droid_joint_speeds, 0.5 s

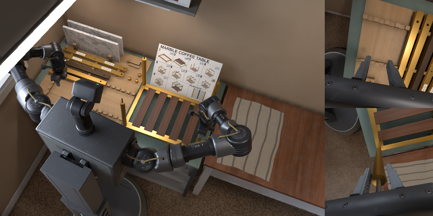R joints 118 57 -130 120 -69 5 -128, 432 -403 314, 0 0 -100, 99 11 0, 36. L joints 87 64 -114 106 -72 -15 47, 412 500 189, -1 17 -99, 100 10 0, 38. Torso joints 868. Base. Camera -343 -457 1849, 46 17 -87, 44 -90 5

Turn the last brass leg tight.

[-0.01, 0.01, 0.02, 0.00, -0.02, -0.01, -0.88, 0.83, 0.00, 0.00, 0.00, 0.00, 0.00, 0.00, 0.00, 0.65, 0.000, 0.000, 0.000, 0.000]
